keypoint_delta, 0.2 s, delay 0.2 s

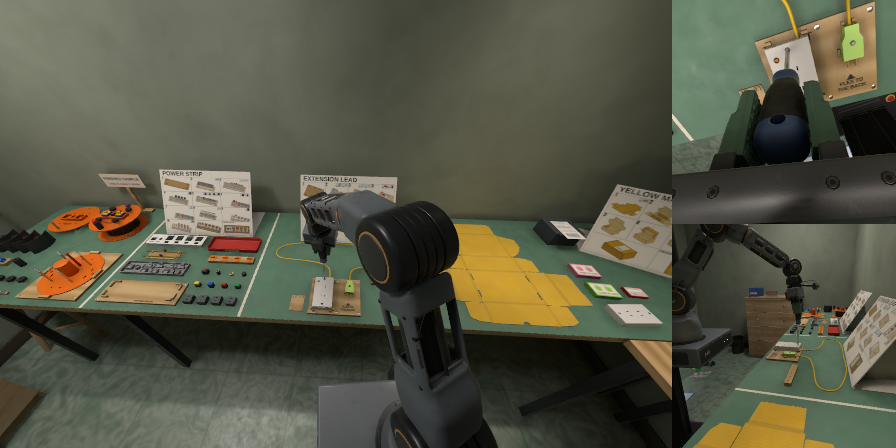R -43 539 502, 3 99 17, 98 0 -18, 31. Base. Camera 745, 0 66 76, 100 0 0

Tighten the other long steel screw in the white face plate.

R494507502526500506499500485 B500500500
